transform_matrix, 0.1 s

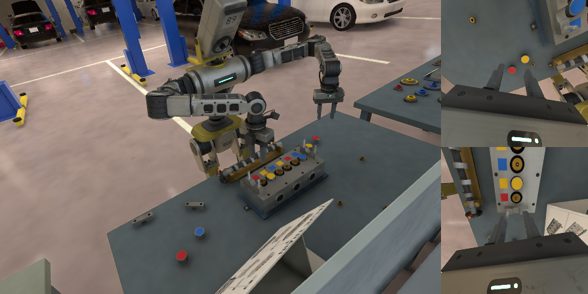R 456 -116 221, 0 0 -100, 97 24 0, 35. L 419 299 203, 0 0 -100, -64 -77 0, 43. Base. Camera 994 -536 758, -73 38 -57, 54 83 -14
right matrix: -0.241 0.971 0.000 0.456 0.971 0.241 -0.001 -0.116 -0.001 0.000 -1.000 0.221; gripper: 0.035
left matrix: 0.769 -0.639 0.002 0.419 -0.639 -0.769 0.002 0.299 0.000 -0.003 -1.000 0.203; gripper: 0.043
base: 0.000 0.000 0.000

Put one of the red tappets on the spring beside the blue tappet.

right matrix: -0.241 0.971 0.000 0.457 0.971 0.241 -0.001 -0.121 -0.001 0.000 -1.000 0.219; gripper: 0.054
left matrix: 0.763 -0.646 0.003 0.417 -0.646 -0.763 0.002 0.300 0.000 -0.003 -1.000 0.199; gripper: 0.054
